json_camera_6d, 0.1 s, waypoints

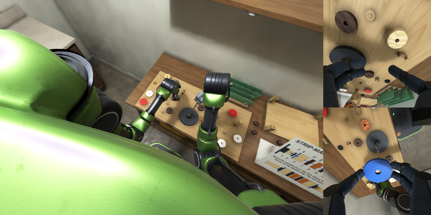R 223 -59 643, -9 30 95, -77 59 -26, 52, tips 0 -34 145, 12 35 147, -12 36 147. L 124 -92 902, 33 43 84, 15 -90 40, 41, tips 0 30 130, 12 -29 131, -12 -29 131. Base. Camera 911, 0 -40 -92
{"right": {"position": [0.223, -0.059, 0.643], "rotation": [0.635, 0.753, -0.174, -0.767, 0.588, -0.257], "gripper": 0.052, "thumb": [0.000, -0.034, 0.145], "index": [0.012, 0.035, 0.147], "middle": [-0.012, 0.036, 0.147]}, "left": {"position": [0.124, -0.092, 0.902], "rotation": [-0.934, 0.009, 0.358, 0.145, -0.905, 0.400], "gripper": 0.041, "thumb": [0.000, 0.030, 0.130], "index": [0.012, -0.029, 0.131], "middle": [-0.012, -0.029, 0.131]}, "base": [0.000, 0.000, 0.000]}

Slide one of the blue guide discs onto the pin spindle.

{"right": {"position": [0.215, -0.059, 0.650], "rotation": [0.635, 0.754, -0.168, -0.767, 0.588, -0.258], "gripper": 0.038, "thumb": [0.000, -0.025, 0.143], "index": [0.012, 0.029, 0.146], "middle": [-0.012, 0.028, 0.146]}, "left": {"position": [0.113, -0.129, 0.918], "rotation": [-0.936, 0.008, 0.352, 0.140, -0.908, 0.394], "gripper": 0.041, "thumb": [0.000, 0.030, 0.130], "index": [0.012, -0.029, 0.131], "middle": [-0.012, -0.030, 0.131]}, "base": [0.000, 0.000, 0.000]}
